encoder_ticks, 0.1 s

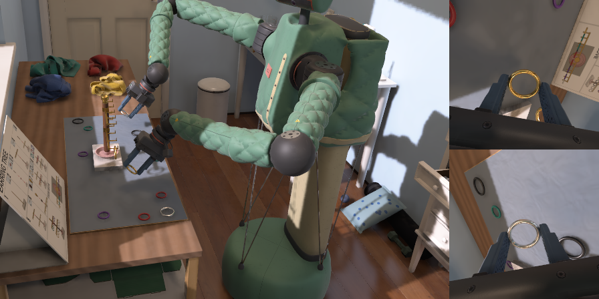R joints 103 52 -120 130 41 -67 4, 700 -204 82, 62 -1 -78, -78 1 -62, 46. L joints 92 59 -106 127 42 -67 -9, 734 247 89, 63 -1 -77, 77 0 63, 47. Torso joints 616. Base. Camera 933 1677 973, -30 -82 -49, -95 30 8
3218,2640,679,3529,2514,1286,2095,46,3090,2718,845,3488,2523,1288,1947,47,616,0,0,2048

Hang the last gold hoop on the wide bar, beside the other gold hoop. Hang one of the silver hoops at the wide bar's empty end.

3191,2615,680,3548,2369,1238,2178,36,3057,2705,848,3525,2365,1258,2032,37,619,0,0,2048
